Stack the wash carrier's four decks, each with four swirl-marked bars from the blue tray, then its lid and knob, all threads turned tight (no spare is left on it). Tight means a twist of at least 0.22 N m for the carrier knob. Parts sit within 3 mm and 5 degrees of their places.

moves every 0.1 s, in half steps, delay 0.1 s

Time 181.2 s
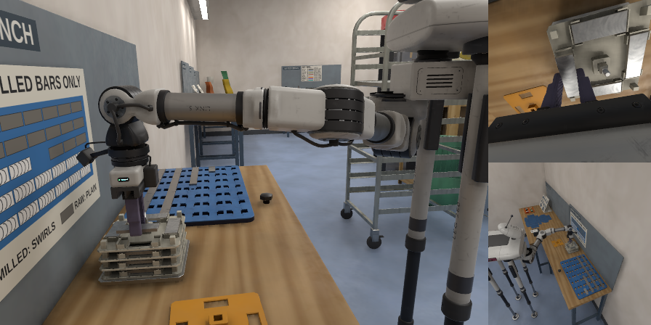C514 R450569401501600499492501600024e540515400

R500522500
R502516500
R500512500
hold
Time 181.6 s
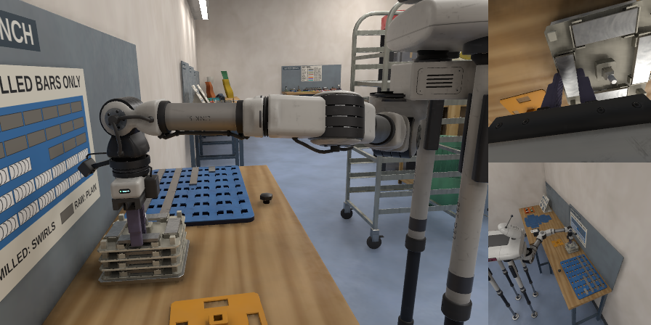C514 R450574401501600499492501600024e540517399

hold
hold
R500500500500500500510
R500500500500500500508
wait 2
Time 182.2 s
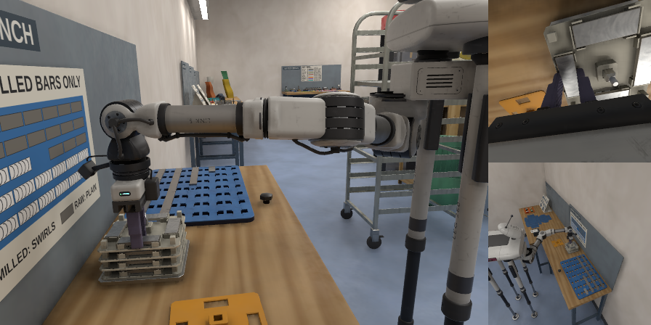C514 R450574401501600499492501600024e540518399

hold
hold
hold
hold
R500484500500500500510
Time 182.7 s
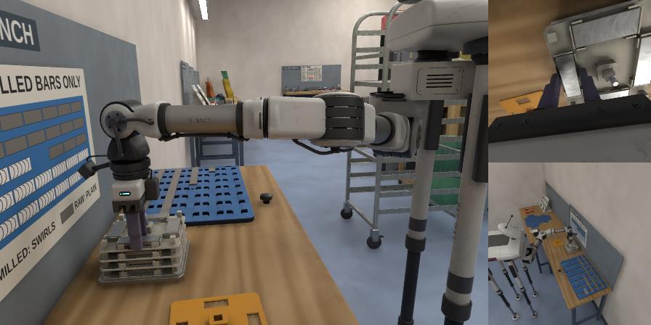C514 R450574401501600499492501600032e540518399

R505470497
R519466483
R539474464500498500500
R559484444
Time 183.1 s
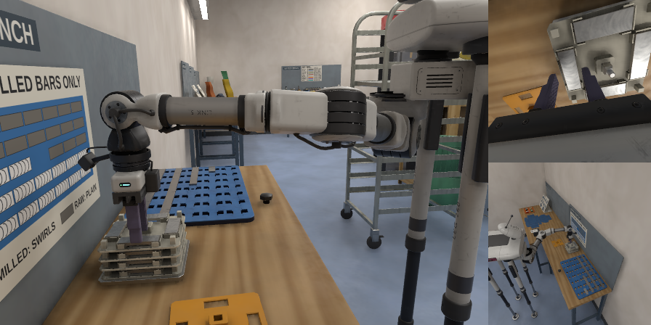C514 R451570399501600499492501600042e541515399

R574496430500496500500
R581508423
R581514423502498500500
R581520423502498500500
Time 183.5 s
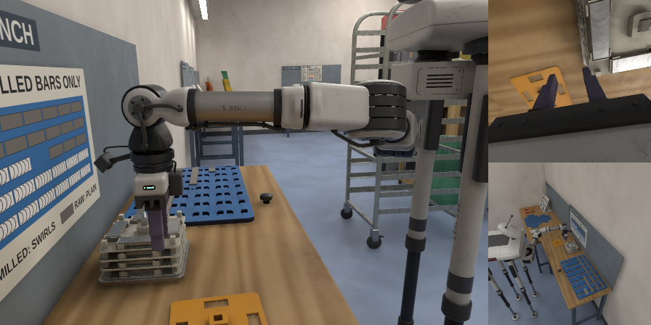C514 R466568386500600499490501600042e556513390

R579524425500496500500
R571526432
R563530442500498500500
R546532458
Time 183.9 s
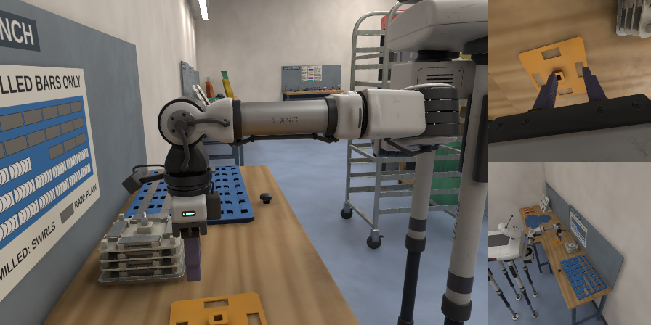C514 R482573370500600499488501599042e571515383

R530530471
R515518486
hold
R500500500500498500500
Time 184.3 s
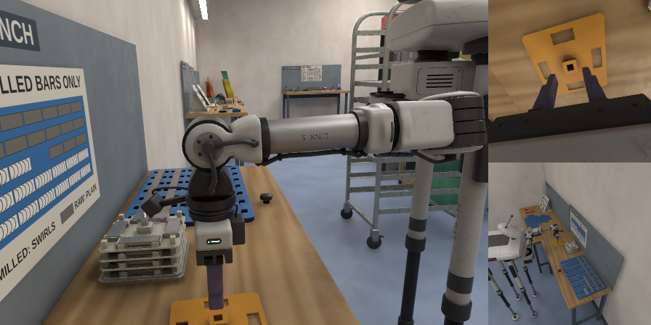C514 R489579364500600500488500599042e578518381

hold
hold
R500516502
R502534502500498498500
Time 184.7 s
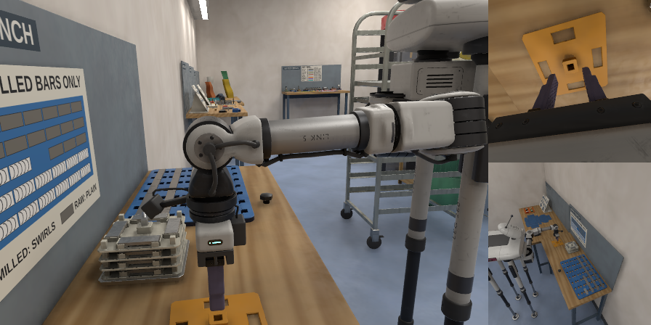C514 R489579364500600500487500599042e578518381

R502544502
R502542502500498500500
R502538500
R500534498500498500500
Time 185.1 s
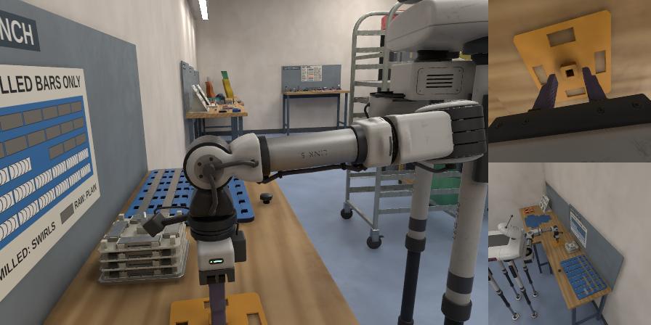C514 R489587364501600500486500599042e578521380

R500522500
hold
hold
hold
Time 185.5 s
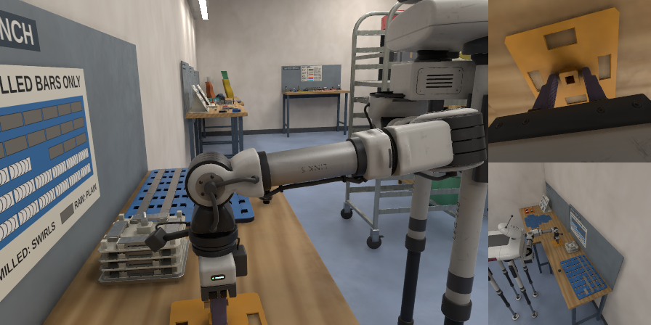C514 R490592364501600500485500599042e578524380

R500500500500500500476
hold
hold
hold
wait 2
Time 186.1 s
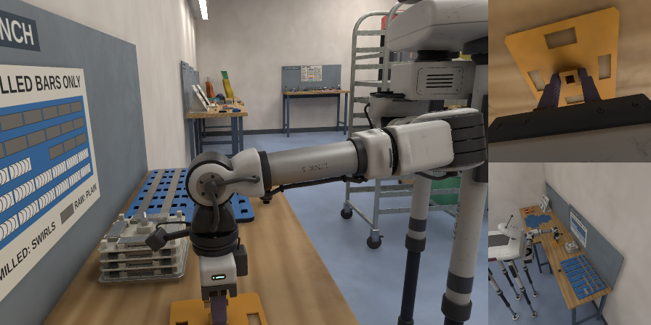C514 R490591364501600500485500599027e578524380

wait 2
R500486500
R498470502
R495450507
R487438518500502500500
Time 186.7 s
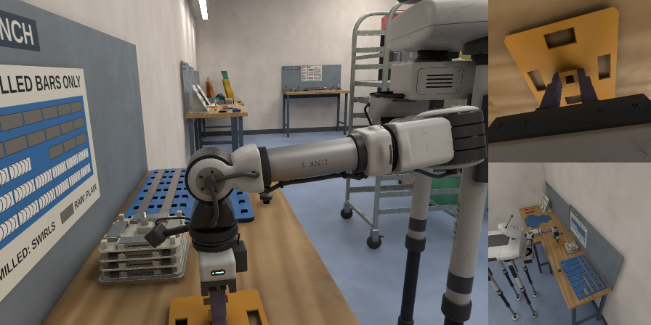C514 R489589364501600500485500599027e578522380

R471426535498504500500
R458422551
R448424564500502500500
R444434571502504500500
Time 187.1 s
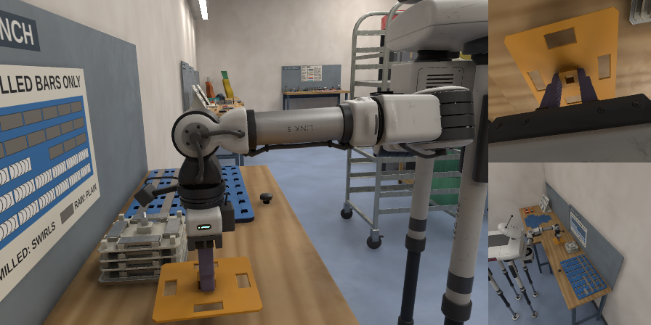C514 R484574371501600499487501599027e573515383

R441442577500504500500
R439448578
R437454580500504500500
R434460582
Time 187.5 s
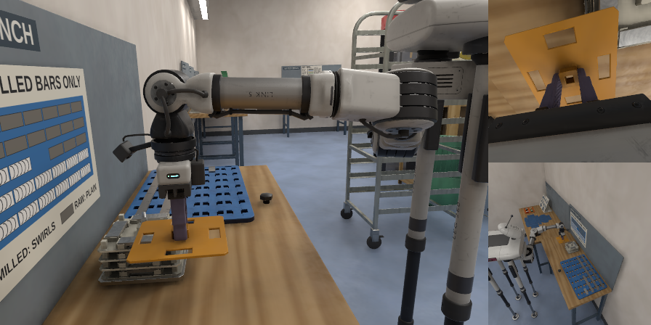C514 R472562386501600499489501599027e562509389

R432468583500504500500
R432476583
R437492578500502500500
R445506569500502502500
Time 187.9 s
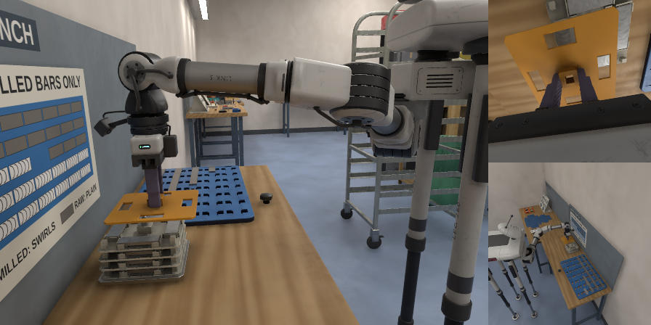C514 R458555404501600499491501600027e547506398

R461522548
R479530527500502500500
R492522509
R497508504
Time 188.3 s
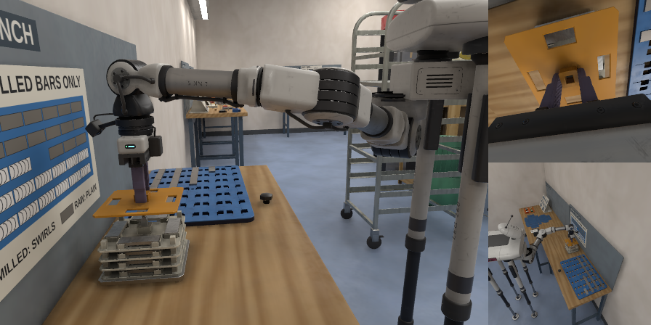C514 R449558415501600499492501600027e538509404

hold
hold
R500508498
R502516498
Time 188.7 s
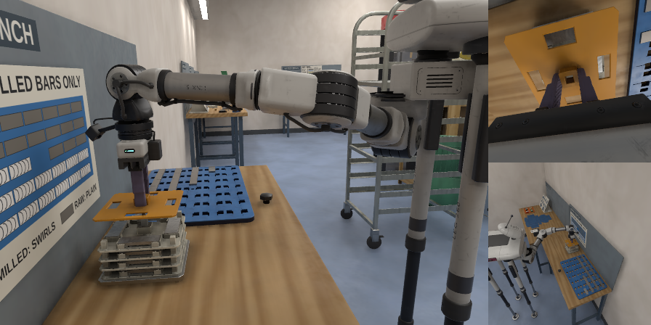C514 R449559415501600499493501600027e538509404

R502518500
R500514500
R500512500
R500512500
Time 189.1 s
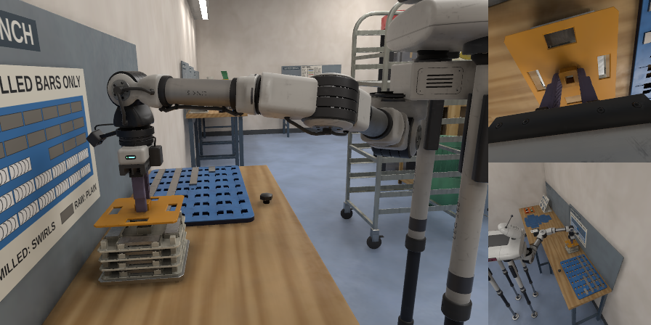C514 R449563415501600499493501600027e538511403

R500514498
R500516498
R500516500
R500516500
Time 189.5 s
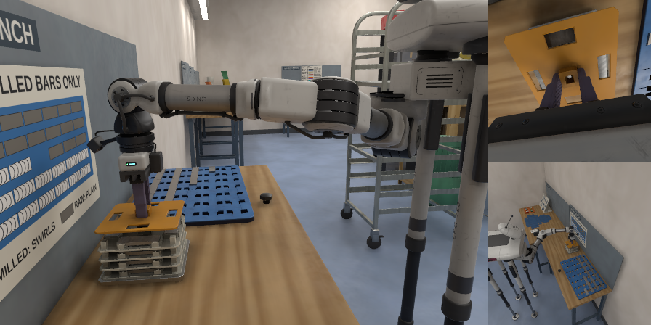C514 R449566415501600499493501600027e538512403

R500518500
R500516500
R500510500
hold
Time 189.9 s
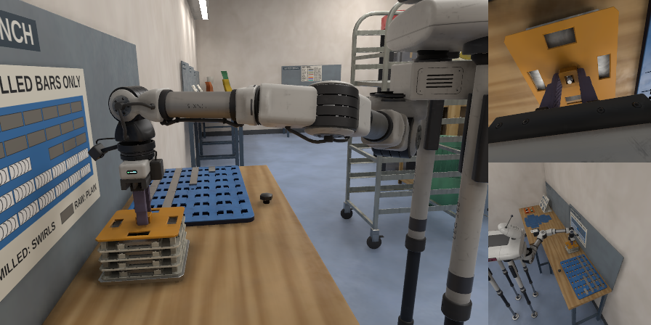C514 R449569415501600499493501600027e538514402

hold
R500500500500500500510
R500500500500500500507
hold
hold
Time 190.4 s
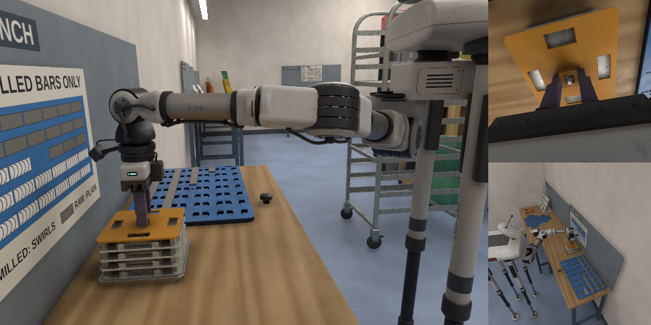C514 R449570415501600499493501600031e538514402

hold
hold
R500492500500500500518
R500480500
R500464500
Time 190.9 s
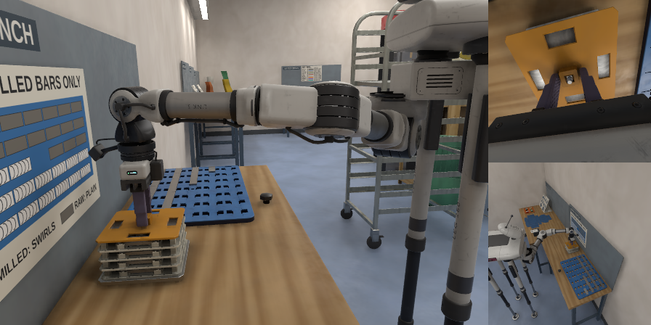C514 R449569415501600499493501600034e538514402

R504456503
R515460519500496500500
R530468538500492500500
R548482560500488500500
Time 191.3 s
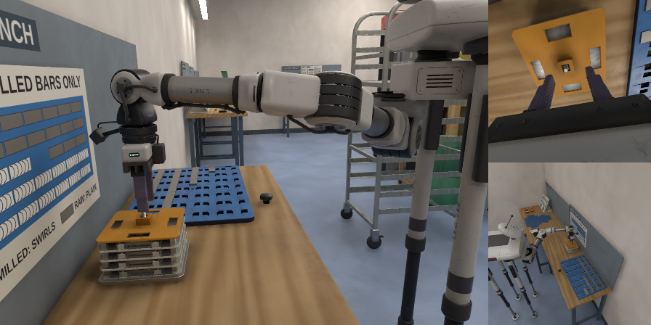C514 R451561417500600499491501600052e539510403

R561492576500486500500
R566502583500486498500e536482482
R566504583500486498500e524502482
R566508583500486498500e518516481
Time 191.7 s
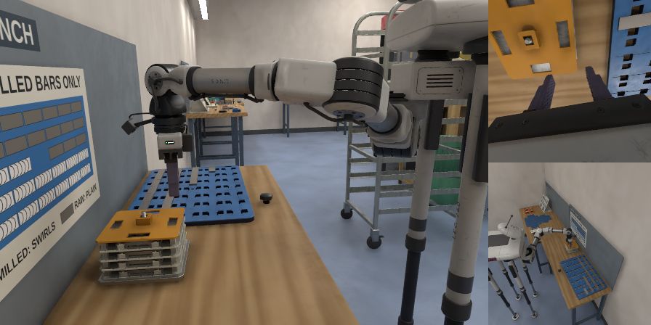C514 R464559433500600499481501598052e546504399

R566512583500484500500e515508486
R566514583500484500500
R566514583500486498500e503504496
R566516583502486498500e492520497
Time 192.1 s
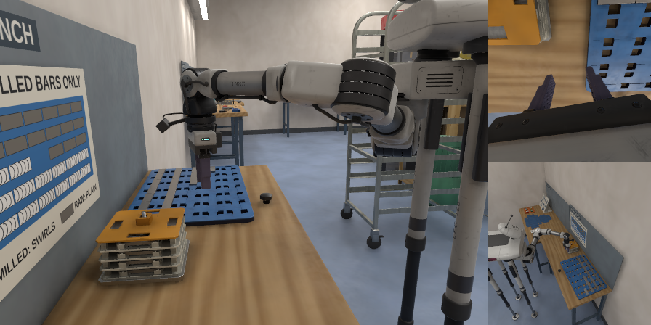C514 R477562450500600499471501596052e550505397

R564518583502486498500e490514500
R564518583500486498500e488498508
R566518583500486498500e483492515
R566520583500486500500e471518513
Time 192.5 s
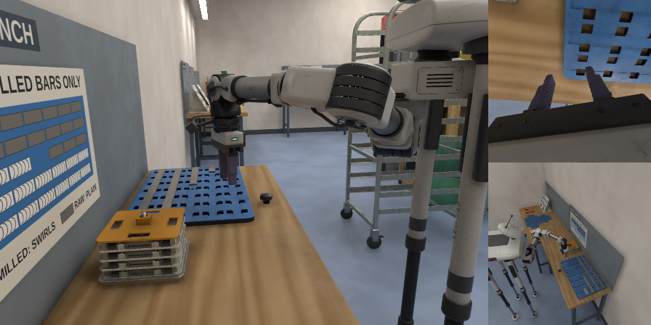C514 R491565467501600499461501592052e548507397

R565522581502486500500e465524516
R563524581502484498500e463508524
R563524581500484498500e464488532
R559526576500486500500e463488538
